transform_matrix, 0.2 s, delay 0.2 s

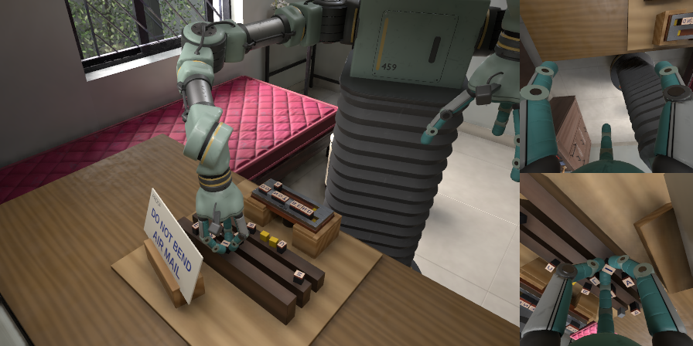R 583 -304 102, 2 10 -99, -19 -98 -11, 10, tips 0 -12 146, 13 5 148, -13 5 148. L 462 110 344, 0 0 -100, 0 -100 0, 142, tips 0 82 147, 71 -41 147, -71 -41 147. Base. Camera 1075 -83 659, -78 -24 -58, -30 95 0
right matrix: 0.981 -0.193 0.021 0.583 -0.194 -0.975 0.104 -0.304 0.000 -0.107 -0.994 0.102; gripper: 0.010; thumb: 0.000 -0.012 0.146; index: 0.013 0.005 0.148; middle: -0.013 0.005 0.148
left matrix: 1.000 0.002 -0.002 0.462 0.002 -1.000 0.000 0.110 -0.002 0.000 -1.000 0.344; gripper: 0.142; thumb: 0.000 0.082 0.147; index: 0.071 -0.041 0.147; middle: -0.071 -0.041 0.147
base: 0.000 0.000 0.000

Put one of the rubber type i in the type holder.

right matrix: 0.995 0.104 -0.004 0.542 0.104 -0.994 0.046 -0.287 0.001 -0.046 -0.999 0.132; gripper: 0.000; thumb: 0.000 -0.011 0.146; index: 0.005 0.004 0.146; middle: -0.005 0.003 0.144
left matrix: 1.000 0.002 -0.003 0.462 0.002 -1.000 0.001 0.110 -0.003 -0.001 -1.000 0.344
